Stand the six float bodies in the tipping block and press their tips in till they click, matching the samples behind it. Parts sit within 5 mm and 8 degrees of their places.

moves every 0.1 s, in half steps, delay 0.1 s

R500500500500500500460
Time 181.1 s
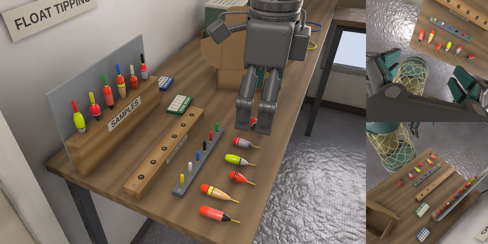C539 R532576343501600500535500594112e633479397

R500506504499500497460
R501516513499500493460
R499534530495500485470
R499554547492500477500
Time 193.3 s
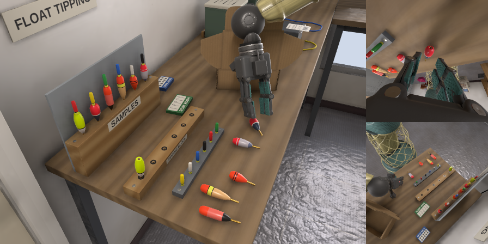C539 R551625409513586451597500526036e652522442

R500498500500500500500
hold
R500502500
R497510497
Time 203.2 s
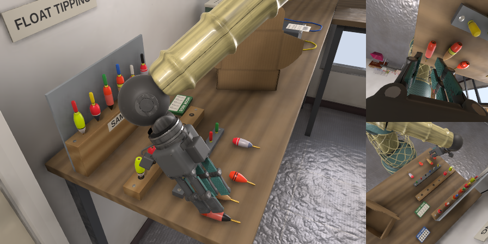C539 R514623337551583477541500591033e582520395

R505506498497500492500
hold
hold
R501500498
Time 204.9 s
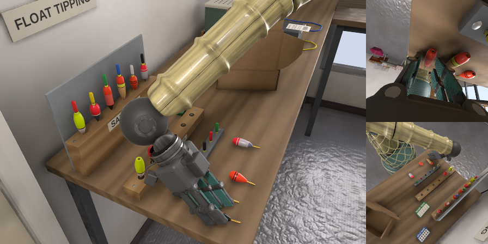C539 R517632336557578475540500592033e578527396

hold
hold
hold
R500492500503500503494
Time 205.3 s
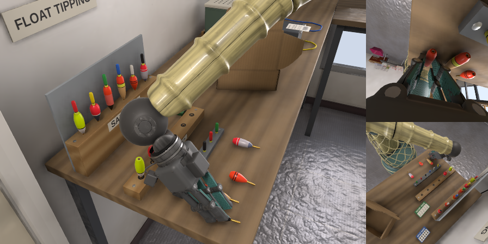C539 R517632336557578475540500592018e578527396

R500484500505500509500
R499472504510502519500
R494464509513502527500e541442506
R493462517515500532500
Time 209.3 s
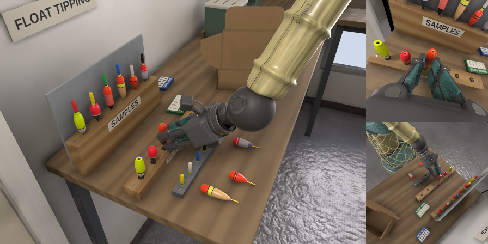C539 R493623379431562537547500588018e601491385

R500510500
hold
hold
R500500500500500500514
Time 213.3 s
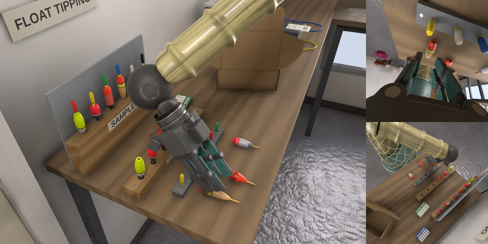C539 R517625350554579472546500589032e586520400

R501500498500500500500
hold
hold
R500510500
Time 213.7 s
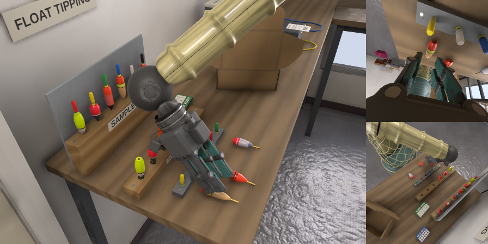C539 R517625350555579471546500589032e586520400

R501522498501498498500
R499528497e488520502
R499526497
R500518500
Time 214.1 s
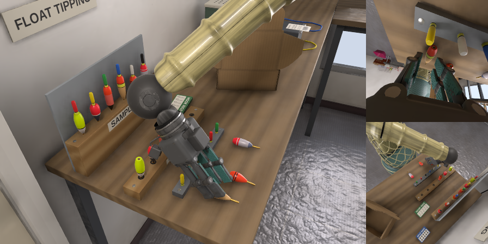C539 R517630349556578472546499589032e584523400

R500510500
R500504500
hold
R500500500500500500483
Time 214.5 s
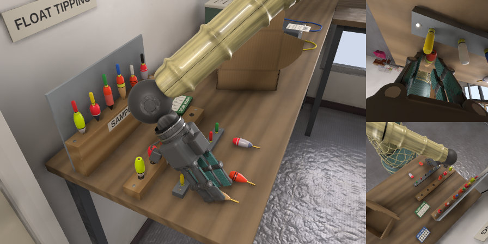C539 R517632349555578472546499589032e583525400

hold
hold
hold
hold
R501500498500500500494
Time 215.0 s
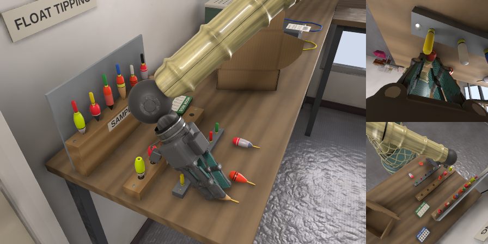C539 R517632349555578472546499589019e583525400

hold
hold
R500492500502500505500
R499484502504500510500
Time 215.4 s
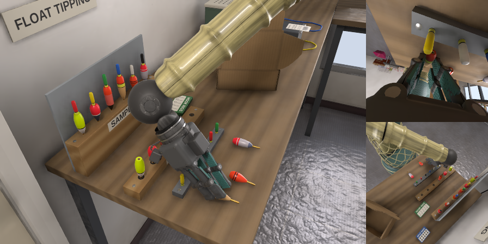C539 R517632349555579472546499589019e583525400

R497474507509500521500
R496470516515500527500
R494466526517500533500
R492470531517500533500e553442506
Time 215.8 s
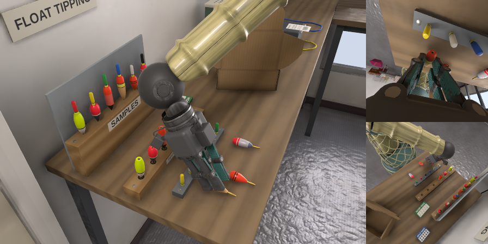C539 R517627351544587478546500589019e589515400

R491472538517500533500e553446506
R490476541518500535500e554446500
R490476541518500535500e553446497
R489476543519500533500e551448492
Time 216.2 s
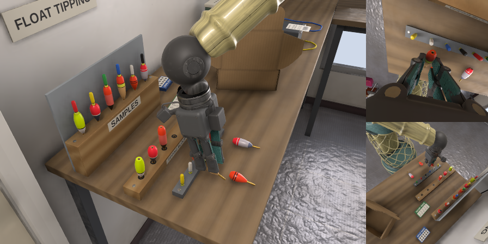C539 R515621360516598492546500589019e601503401

R489478545519500533500e548450489
R489478545518500535500
R489478545518500535500
R489480545519502533500
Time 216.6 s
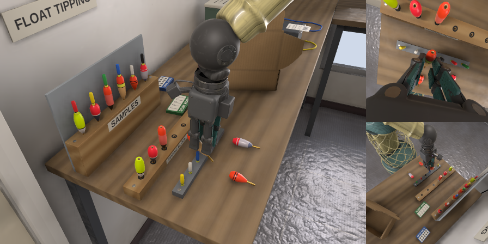C539 R512616371490599505546500589019e611492399

R487484544519502533500
R483486543519500533500e517448436
R482488540518500535500e501448410
R483490538519502533500e486450389
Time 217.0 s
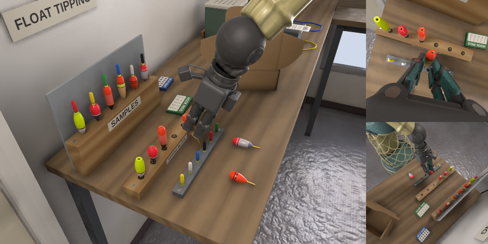C539 R509613379468593517547500588019e617481388

R484494528516502526500e476464393
R486500518512500520500e474482421
R487506516509500516500e479498466
R488508514509500516500e493514527
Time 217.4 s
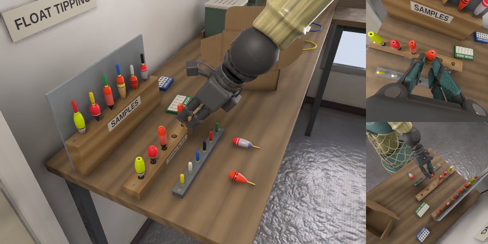C539 R505612386449582527547500588019e614474369

R481512514510500519500
R474516516512500524500
R475516514511500522500
R482510508507500516500
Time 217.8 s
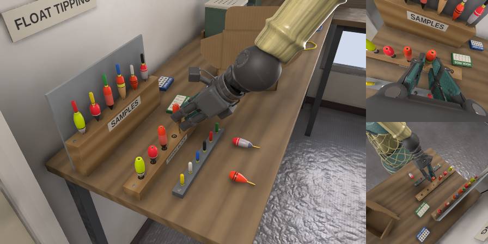C539 R502615389440573533547500588019e613480383

R491504501505500509500
R498504499
R500506500
R500504500
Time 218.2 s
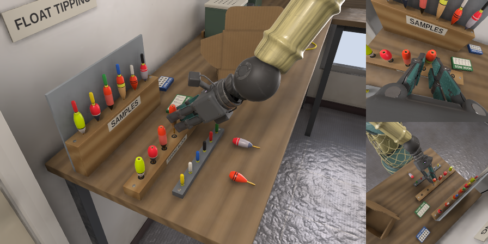C539 R499617390434567535547500588019e612486392

R500502500
hold
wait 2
R501506498499500502500
R500514500
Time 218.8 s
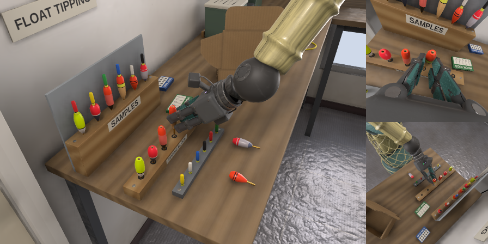C539 R499618390434567535547500588019e612487392

R500520500499500502500e491516512
R498520499
R501518498
R500516500
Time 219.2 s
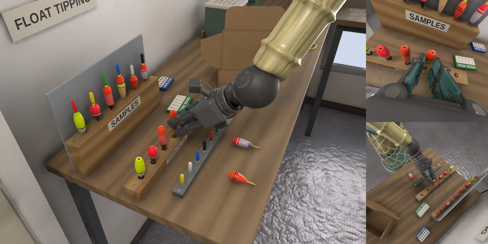C539 R499621390434566535547501588019e610490395

R500510500
hold
hold
R500500500500500500515
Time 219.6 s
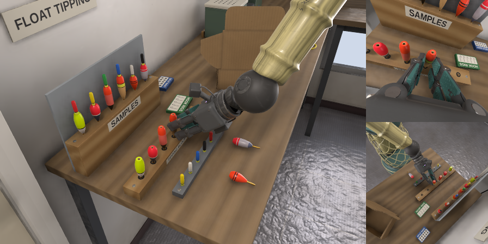C539 R499624390433566535547501588019e609492397

hold
hold
hold
hold
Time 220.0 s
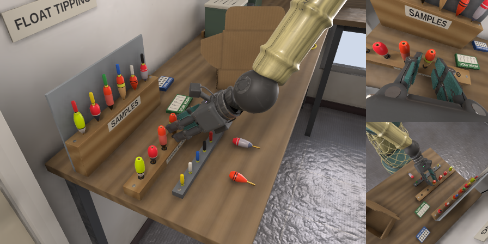C539 R499624391433566535547501588034e609492397

hold
hold
R506496496498500495500
R514492491494500487500
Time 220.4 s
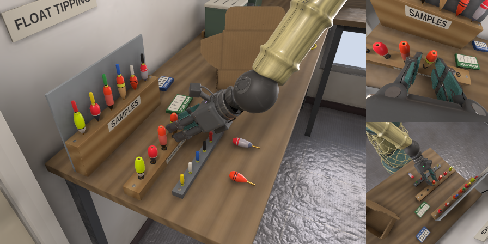C539 R499624391433566535547501588034e609492397

R524484484489500478500
R530482478485500473500
R526484478488500476500
R519490484490500481500e491462404
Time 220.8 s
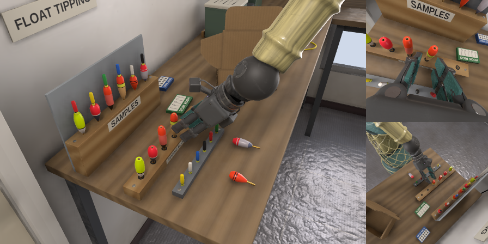C539 R504621388444577529547501588034e610482382

R515494489491500484500e497478443
R514494491493500484500e509492495
R517496483490500481500e526510560
R527500476485500473500e535528607
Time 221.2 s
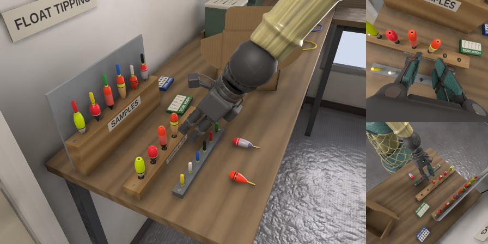C539 R508619385454585524547500588034e610476369

R532502474481500467500
R533500470482500465500
R533500466482500465500
R533500466480500464500
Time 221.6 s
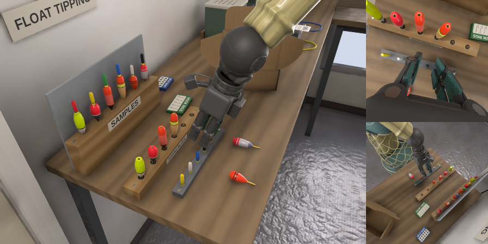C539 R514619379474596513547500588034e617484391

R532502468480498464500
R532504468483498463500e483546543
R530504467483500463500
R530504467482500465500
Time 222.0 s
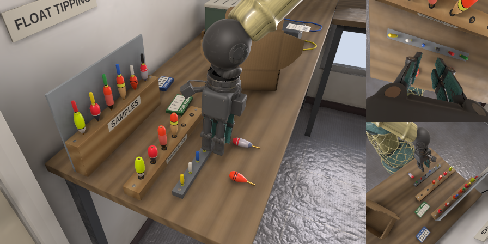C539 R521619371501600500546500589034e615493402

R532506470482500465500
R531506471483500463500
R527508470483500463500
R526510474482500465500e464550516
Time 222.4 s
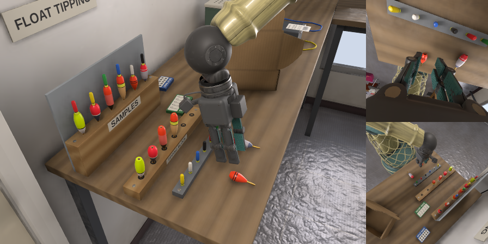C539 R527620365524596488546500589034e609501406

R522514478483500467500
R515520489484500470500
R507520492488500476500
R503514497493500484500
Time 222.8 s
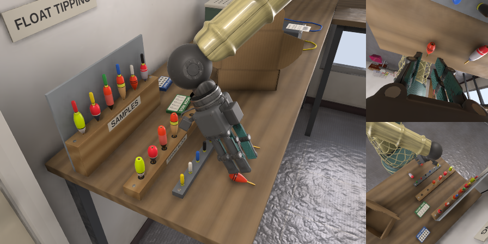C539 R532622360547585476546500589034e601511408

R503508499497500492500
hold
R500502500
hold
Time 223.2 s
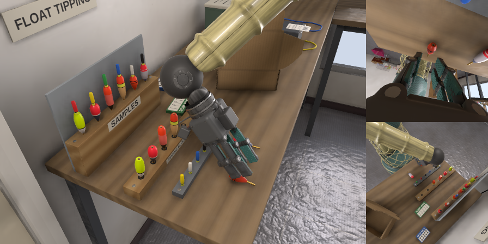C539 R533625359555578471546500589034e597515408

hold
R498510499
R498520499
R497526501
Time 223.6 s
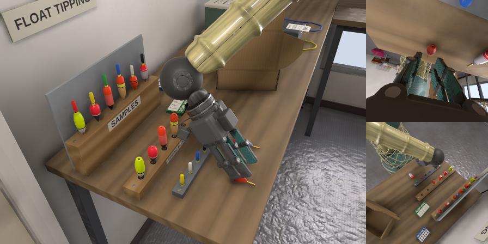C539 R532626359555579472546500589034e597515408

R499526502
R500518500
R500510500e498510506
R500506500
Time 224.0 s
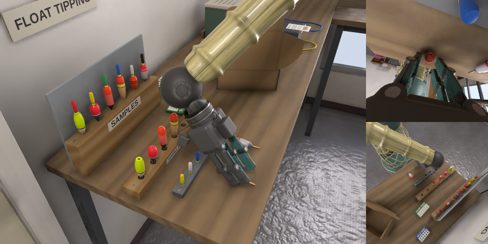C539 R532631360555578472546500589034e595518408

R500502500
hold
R499498497500500500483
R500500500
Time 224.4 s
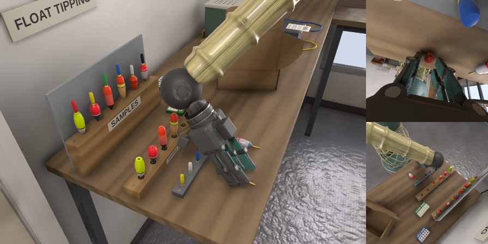C539 R532632360555578472546500589034e595519409

hold
hold
hold
R501500498500500500494
hold
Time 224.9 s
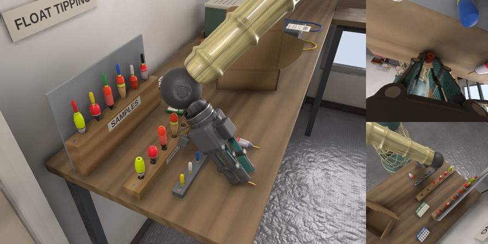C539 R532632360555578471546500589021e595519409

hold
R500492500503500503500
R497484501504500510500
R495476507510500519500
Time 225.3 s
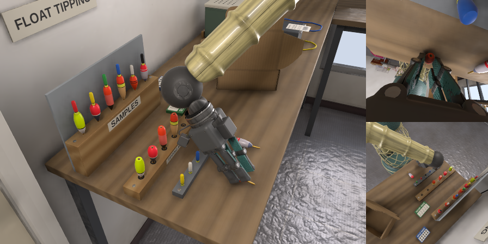C539 R532631360553580472546500589020e595518409

R491470516514500525500
R485470526516500530500
R480474533515500532500e546456503
R479478537517500533500e544460503
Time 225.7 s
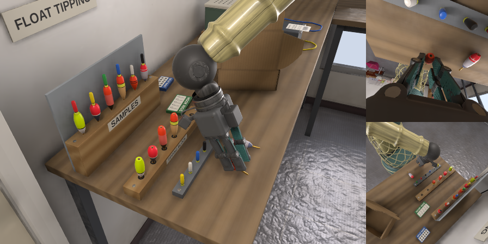C539 R529625364536591481546500589020e603508408

R476480540517500533500
R475480542517500533500
R474480543517502533500
R475484546517502533500
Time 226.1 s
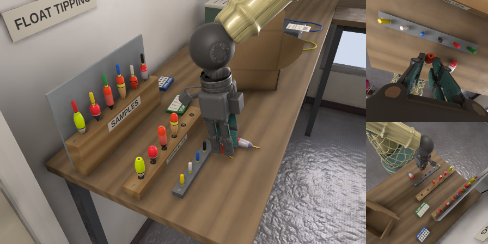C539 R525621372516598491546500589020e612499408

R473484545517500533500e533466487
R473484545519500533500e530466484
R473484545519500533500
R473486545517500533500
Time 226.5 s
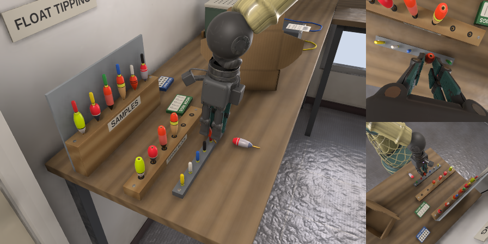C539 R519618383491600504547500588020e620492405

R473488545517500533500
R471490545519502533500e498456439
R473490541518502531500
R478494532515500527500e477460413
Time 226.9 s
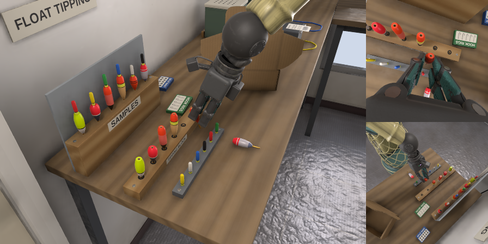C539 R512615394464592518547501588020e623483396

R483498526515500523500e469468415
R485500522512502520500e464476417
R489506517509500516500e473492455
R492514510509500514500e490512513
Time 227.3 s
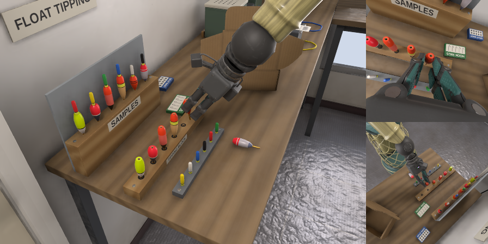C539 R508615400450582526547501588020e617477379

R490518509507500514500e506532565
R488518508507500514500e514540583
R490514504506500513500e512540578
R493510501504500510500
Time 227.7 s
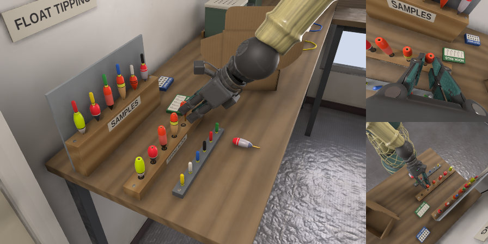C539 R506619401442575531547500588020e617482388

R497508501
R500506500
R501504498
hold
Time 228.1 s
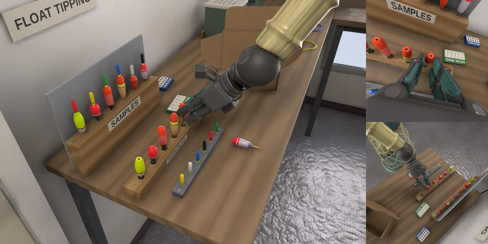C539 R505620402439573532547501588020e618486396

hold
R500506500
R498510499
R498514499
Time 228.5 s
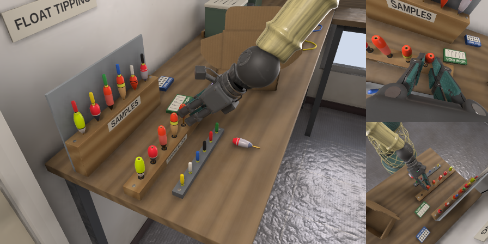C539 R505622402440573532547501588020e617487397

R500514500
R500514500
R500516500
R500516500
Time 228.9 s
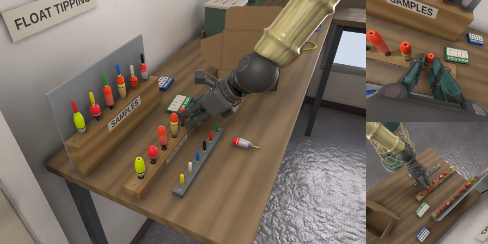C539 R505624402439573532547501588020e616490399

R500512500
R501506498
hold
hold
